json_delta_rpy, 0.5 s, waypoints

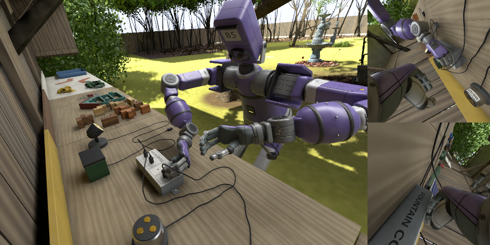R 646 67 65, 98 -1 -19, 1 100 0, 8, tips 13 37 123, 21 60 126, 2 60 126, -13 55 122. L 576 215 197, 99 -1 -17, 1 100 1, 23, tips 15 -28 124, 21 -66 125, 4 -66 125, -12 -67 122. Base. Camera 871 519 513, -52 -73 -45, -79 60 -7

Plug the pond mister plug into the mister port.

{"right": {"position": {"x": 1.6, "y": -1.2, "z": -4.0}, "rotation": {"roll": -0.2, "pitch": 1.4, "yaw": 0.0}, "grip": 0.00, "thumb": {"thumb_x": 5.0, "thumb_y": 21.5, "thumb_z": -10.0}, "index": {"index_x": -0.5, "index_y": -13.5, "index_z": -6.0}, "middle": {"middle_x": 2.2, "middle_y": -8.0, "middle_z": -4.5}, "ring": {"ring_x": 0.7, "ring_y": 0.3, "ring_z": -1.8}}, "left": {"position": {"x": 2.2, "y": 0.1, "z": -1.1}, "rotation": {"roll": -0.4, "pitch": 0.9, "yaw": 0.0}, "thumb": {"thumb_x": -0.1, "thumb_y": -0.1, "thumb_z": 0.0}, "index": {"index_x": 0.3, "index_y": 0.0, "index_z": 0.0}, "middle": {"middle_x": 0.1, "middle_y": 0.1, "middle_z": 0.6}, "ring": {"ring_x": 0.0, "ring_y": -0.2, "ring_z": 0.0}}, "base": {"forward": 0.0, "left": -0.2, "turn_left": 0.0}}
